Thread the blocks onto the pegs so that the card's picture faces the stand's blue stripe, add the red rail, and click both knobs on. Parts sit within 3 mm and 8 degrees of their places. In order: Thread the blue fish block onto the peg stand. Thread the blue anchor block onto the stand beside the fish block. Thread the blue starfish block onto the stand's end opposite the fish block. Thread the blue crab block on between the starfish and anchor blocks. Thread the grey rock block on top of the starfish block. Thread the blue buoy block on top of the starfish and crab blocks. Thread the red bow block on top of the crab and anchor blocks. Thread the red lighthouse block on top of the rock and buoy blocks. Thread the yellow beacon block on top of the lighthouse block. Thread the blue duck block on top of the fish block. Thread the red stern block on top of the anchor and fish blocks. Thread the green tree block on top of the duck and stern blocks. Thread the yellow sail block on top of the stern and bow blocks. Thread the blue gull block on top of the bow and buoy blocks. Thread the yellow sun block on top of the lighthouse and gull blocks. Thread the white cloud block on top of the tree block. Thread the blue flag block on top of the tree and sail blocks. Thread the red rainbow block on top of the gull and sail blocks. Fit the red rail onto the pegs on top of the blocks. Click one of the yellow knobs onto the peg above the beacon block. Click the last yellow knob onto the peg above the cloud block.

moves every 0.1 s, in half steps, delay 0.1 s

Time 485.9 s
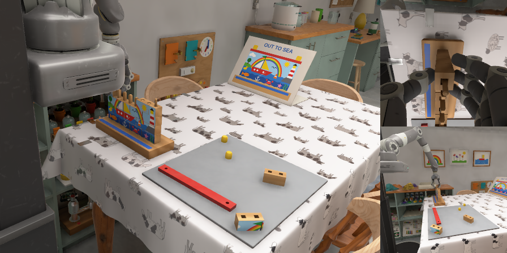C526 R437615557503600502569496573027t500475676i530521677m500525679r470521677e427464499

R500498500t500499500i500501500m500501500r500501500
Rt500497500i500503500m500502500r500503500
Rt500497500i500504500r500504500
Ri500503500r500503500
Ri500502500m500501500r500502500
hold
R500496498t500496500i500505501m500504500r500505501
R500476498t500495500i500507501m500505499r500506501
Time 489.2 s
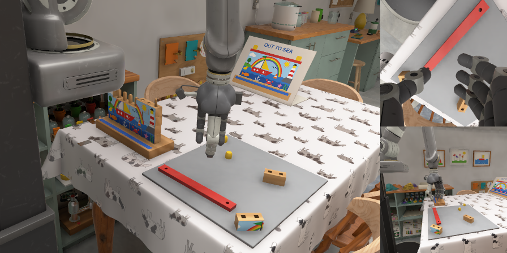C526 R527612451500600503502497600042t500466676i530531678m500532678r470531678e502446443

R580548406500486498500
R575550410500486498500
R570550415498488500500
R556546431
R539538453500498498500
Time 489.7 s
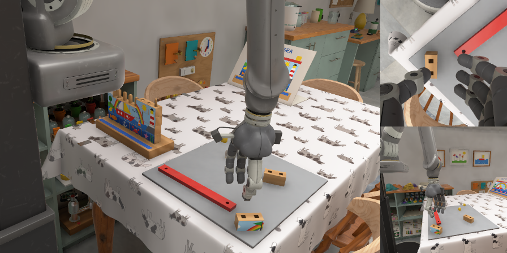C526 R548626426499600502489497599042t500466676i530531678m500532678r470531678e520461423

R522524475
hold
hold
hold
R500504500t500501500i500499500m500499500r500499500
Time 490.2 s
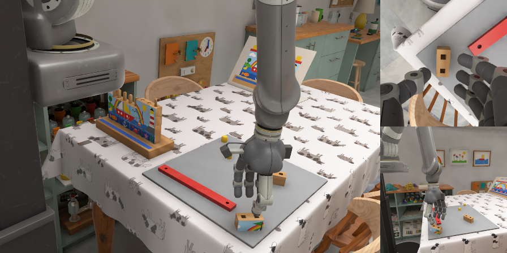C526 R552631422500600503488497599042t500466676i530531678m500532678r470531678e524467417

R500526500t500503500
R500548502t500507498i500496499m500497499r500496499
R500556502t500503499i500498500m500499500r500498500
R498554500t500499500i500499500m500499500r500499500
R498544500t500498501
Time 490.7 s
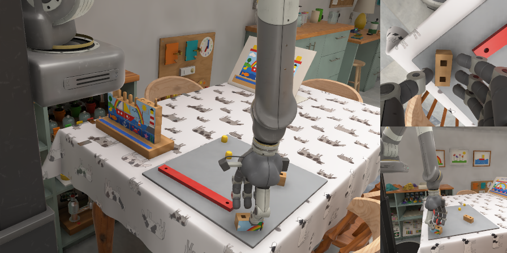C526 R552641422499600503488497599036t500470675i530529678m500530678r470529678e528474417

R500532500t500503501i500496500m500497500r500496500
R500518500i500495500m500496500r500495500
Rt500505500m500496500
Rt500504500i500496500m500496500r500496500
R500500500m500496500
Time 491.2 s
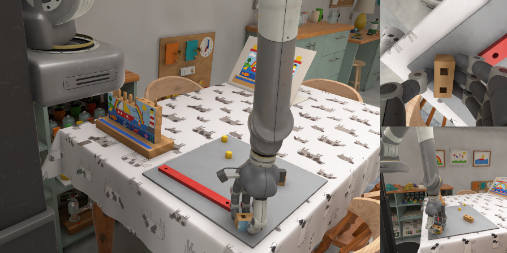C526 R552647422500600503488497599030t500473676i530525678m500526678r470525678e531481417

Rt500505498i500498499m500499499r500498499
Rt500514495i500493498m500495499r500493498
R500496500t500520493i500490497m500493498r500490497
R500474500t500517494i500491497r500491497
R498446502i500490497m500492498r500490497
R493414509500502500500t500515495
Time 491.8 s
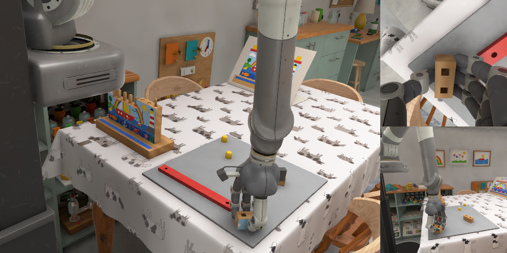C526 R552645422500600503488497599025t500476675i530524678m500524677r470524678e530479417

R483394520500504500500t500514495i500491497m500493498r500491497
R466392544500508500500t500513495m500494498e435402543
R446402565500514502500t500513496i500492498e429408561
R434416582500516502500t500512496r500492498
R427432589500518502500
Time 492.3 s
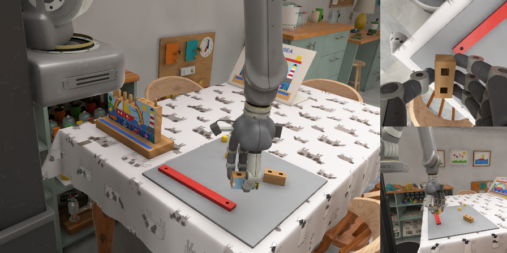C526 R544618431501600503495497600025t500476675i530524678m500524677r470524678e515454425

R422444594500520502500
R420452598500520502500
R420460598500520502500
R422466596502522502500t500511496m500495499r500493498e430470555
R420472598502522500500i500493498e433476543
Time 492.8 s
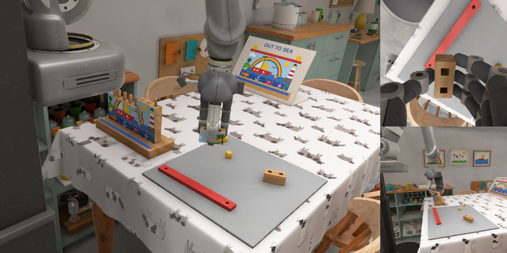C526 R522603457501600503513497599025t500475675i530524678m500524677r470524678e493439444

R417474601500522500500e436480539
R415478603500524502500e440486536
R417480603502526502500e445490535
R417484601502526500500e451494534
R417486603502524500500e459500533
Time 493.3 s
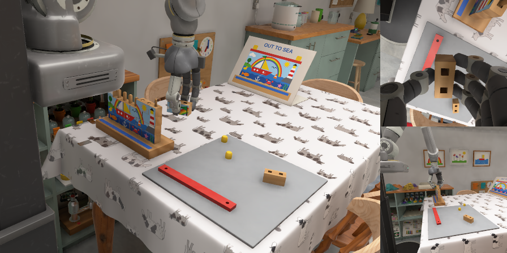C526 R499596485502600503536497593025t500475675i530524678m500524678r470524678e474434456

R415488603502522502500e459506537
R415490603502522502500e449508545
R415494603502522500500e447514549
R415498603500520500500
R417500603500518500500
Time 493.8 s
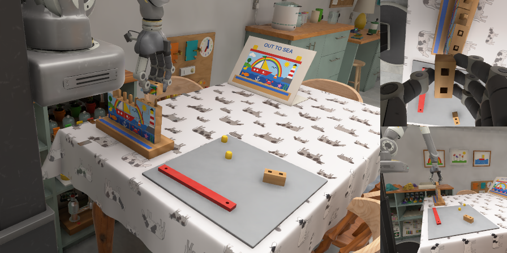C526 R475593514502600503555496583025t500475675i530524678m500524678r470524678e460436468

R417500603502518500500
R417504599502514500500
R425510590502510500500
R444514571502506500500
R463516547
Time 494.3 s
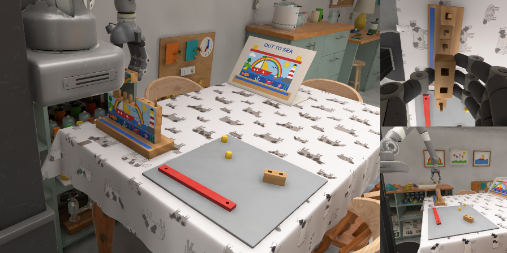C526 R452594542503600502567497574025t500475675i530524678m500524678r470524678e445444483

R483510522
R495502505
hold
hold
R500520498
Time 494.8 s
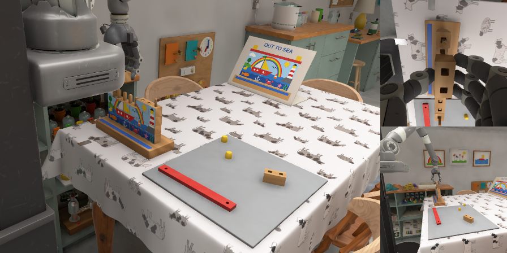C526 R447596548503600503568496573025t500475675i530524678m500524678r470524678e442448487

R501538496
R500544498
R500538498502502500500
R500530498
R500524498
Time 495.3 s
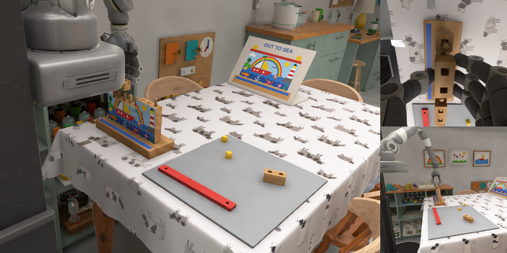C526 R447605548503600503568496573025t500475675i530524678m500524678r470524678e442453492

R500526502
R498534502
R498532502
R498522500
R498510500
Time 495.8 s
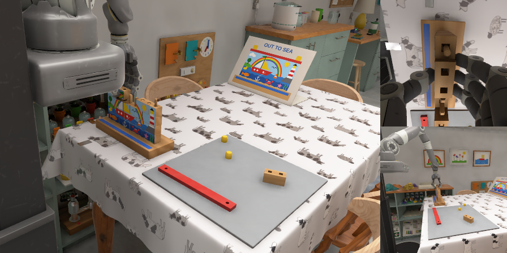C526 R447613548503600503569496573025t500475675i530524678m500524678r470524678e442459496

hold
hold
Rt500505498i500496499m500498499r500496499
Rt500499500i500499500m500499500r500499500
Rt500499500i500502500m500502500r500502500
Rt500498500i500503500m500502500r500502500
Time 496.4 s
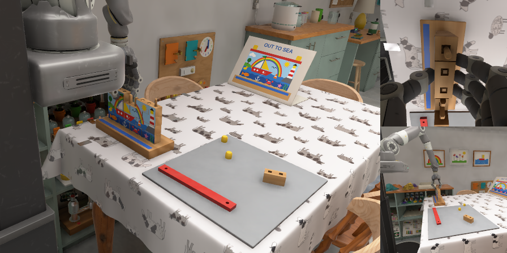C526 R446615548503600503569496573026t500474676i530524678m500524678r470524678e442460497

Ri500502500m500502500
R500500500
R500488500t500494500i500505500m500506500r500505500
R500466500m500505500
R506450499t500495500
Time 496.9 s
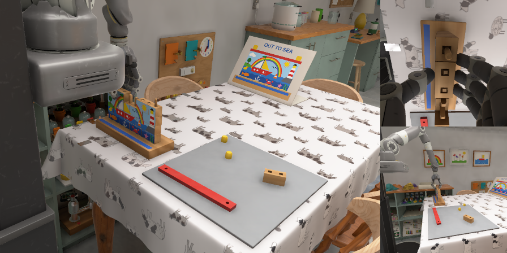C526 R446614548503600503569496573032t500472676i530527678m500527678r470527678e442459496

R515444496i500502500r500502500
R538450489498506500500
R569466481498518500500t500499500
R596484475500532500500
R615496470500544500500
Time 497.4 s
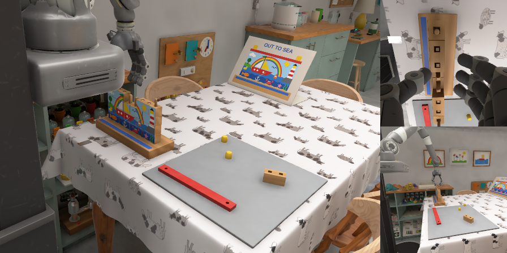C526 R455601546503600503573495568041t500467676i530531678m500531678r470531678e446450489

R620504466500554502500
R620510462500560502500
R619514460500566500500
R619516458498570500500
R616518454498572500500
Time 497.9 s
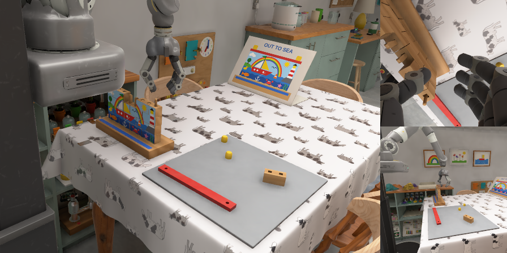C526 R488602536503600501598496521041t500466676i530531678m500531678r470531678e459451487

R614520451500574498500
R612522447500576498500
R611524443500578500500
R609526441500578500500
R606526436500578498500
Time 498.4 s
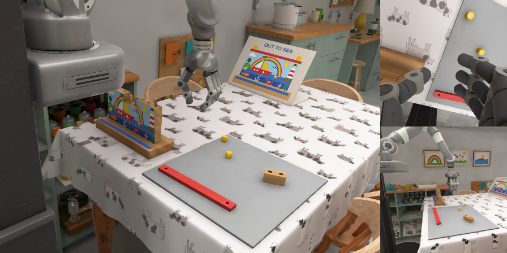C526 R520608522502600498586497450041t500466676i530531678m500531678r470531678e473458489

R602526432500576498500
R599528431502574500500
R599530427502570498500
R598532423500566498500
R591532424500562498500
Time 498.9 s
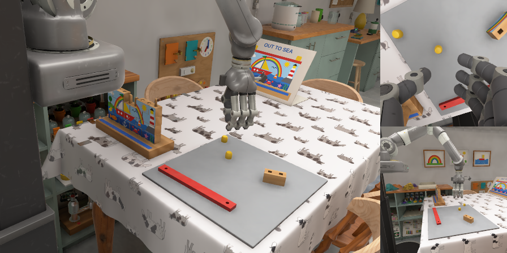C526 R549616503500600497530497405041t500466676i530531678m500531678r470531678e489470489

R592534422500558498500
R587536423500548498500e567552471
R579536426500538498500
R563532440502526498500
R542528459502512498500
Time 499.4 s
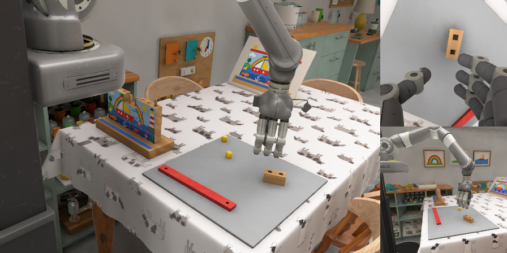C526 R573626482499600497479497402041t500466676i530531678m500531678r470531678e507485483

R523520479
R509510493
hold
hold
R500524500i500499500r500499500
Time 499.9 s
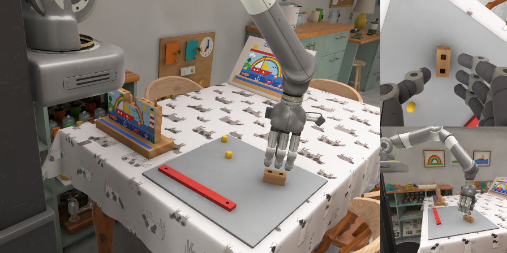C526 R580631476499600498474498404041t500466676i530531678m500531678r470531678e512490479

R500550500t500504499i500497499m500498500r500497499
R500558500t500502500i500498500r500498500
R500554500t500505499i500497499m500498500r500497499
R498544500500502500500t500499500i500501500m500501500r500501500
R500532500t500503500i500496500m500497500r500496500
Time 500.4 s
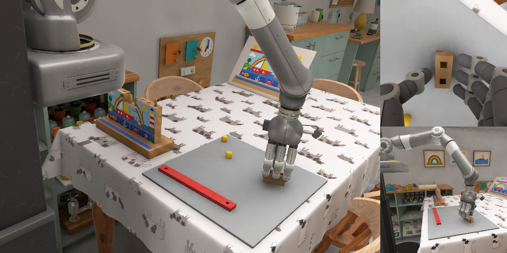C526 R580642476499600498474498404037t500469675i530529678m500530678r470529678e515499479

R500516500t500503500m500496500
R500506500i500496500r500496500
Rt500504500i500496500m500496500r500496500
Rm500496500
Ri500499500m500499500r500499500
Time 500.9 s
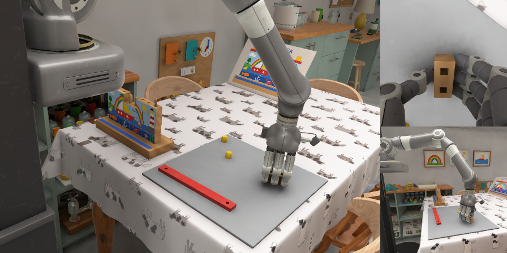C526 R580647476499600498473498404030t500472675i530525678m500526678r470525678e516503479

Rt500512496i500494498m500495498r500494498
R498496500t500521491i500489496m500490496r500489496
R498476500t500522491i500488496m500489496r500488496
R498454502i500488496m500489497r500487496
R491442505500498500500
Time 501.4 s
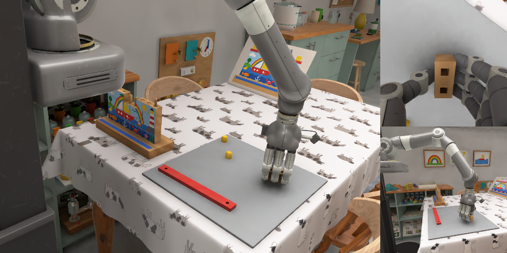C526 R580643476499600498473498404024t500476674i530523677m500523677r470523677e516501479

R476440511500496500500
R450438525498482500500
R426438540498466502500
R406440547500452502500
R398442550500442502500
